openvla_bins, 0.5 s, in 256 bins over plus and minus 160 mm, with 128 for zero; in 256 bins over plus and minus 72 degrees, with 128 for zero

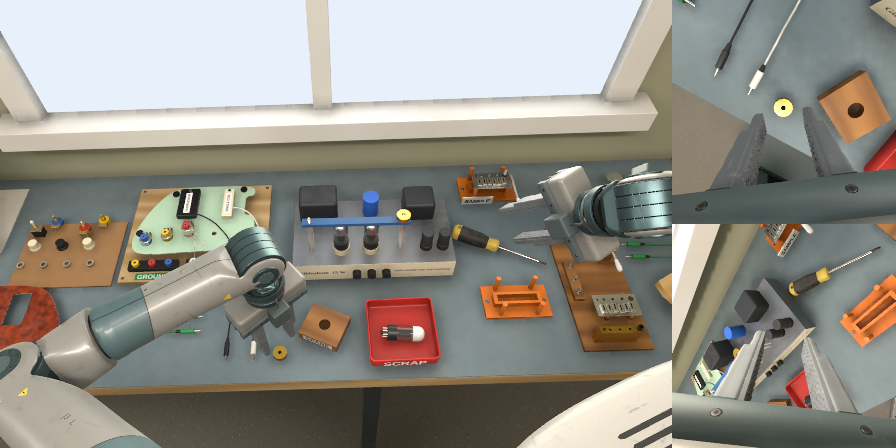R 301 -1 895, -31 8 95, 47 88 7, 44. L -107 206 965, 3 61 79, 76 -53 38, 44. Base. Camera 957, -3 -61 -79

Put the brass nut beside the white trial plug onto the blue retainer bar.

128 128 128 128 128 128 87 129 150 157 128 126 126 82 128 128 128
